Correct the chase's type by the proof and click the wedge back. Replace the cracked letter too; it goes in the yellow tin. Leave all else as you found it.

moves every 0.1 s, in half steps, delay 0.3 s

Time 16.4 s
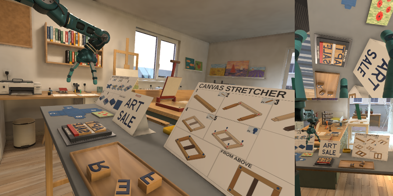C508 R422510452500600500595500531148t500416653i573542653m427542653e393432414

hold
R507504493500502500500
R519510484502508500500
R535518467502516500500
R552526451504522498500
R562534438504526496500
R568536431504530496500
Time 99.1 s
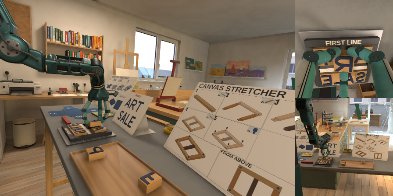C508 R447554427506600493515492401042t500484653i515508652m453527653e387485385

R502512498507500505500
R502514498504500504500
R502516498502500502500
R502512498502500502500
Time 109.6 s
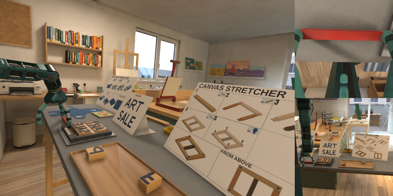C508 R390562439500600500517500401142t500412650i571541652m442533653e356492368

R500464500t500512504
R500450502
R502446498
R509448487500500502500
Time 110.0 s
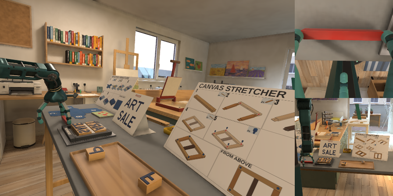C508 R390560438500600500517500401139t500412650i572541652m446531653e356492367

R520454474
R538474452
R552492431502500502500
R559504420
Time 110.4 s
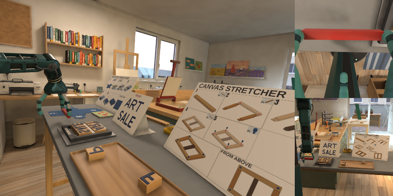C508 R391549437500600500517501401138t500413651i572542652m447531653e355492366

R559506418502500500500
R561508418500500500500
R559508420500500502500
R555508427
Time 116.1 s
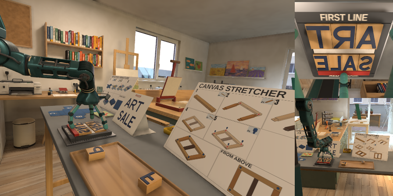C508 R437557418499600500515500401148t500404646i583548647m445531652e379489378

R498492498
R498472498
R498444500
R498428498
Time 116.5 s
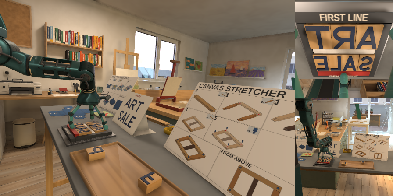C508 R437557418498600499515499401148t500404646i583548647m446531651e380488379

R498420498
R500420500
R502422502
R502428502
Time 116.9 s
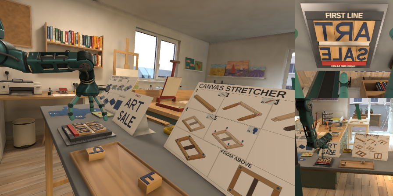C508 R437546418500600500515500401148t500404646i583548647m446531652e378489378

R502442500
R500460500
R500480500
hold
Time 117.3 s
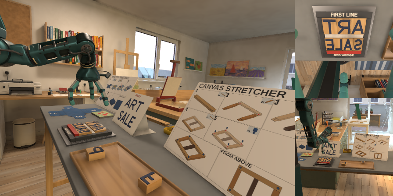C508 R437530418500600501515501401148t500404646i583548647m446531652e379489378

hold
hold
hold
hold
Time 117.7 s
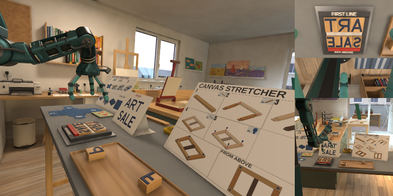C508 R437526418500600500515500401148t500404646i583548647m446531652e381488379

hold
hold
hold
hold
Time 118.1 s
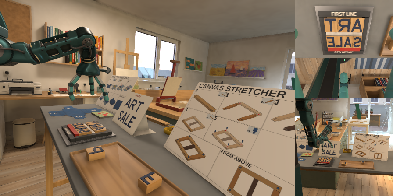C508 R437526418500600500515500401148t500404646i583548647m446531652e381488379

hold
hold
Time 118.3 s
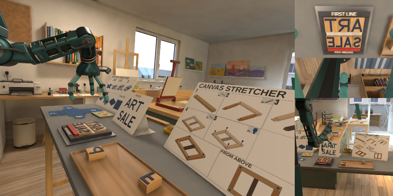C508 R437526418500600500515500401148t500404646i583548647m446531652e381488379

hold
hold
hold
hold
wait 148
done
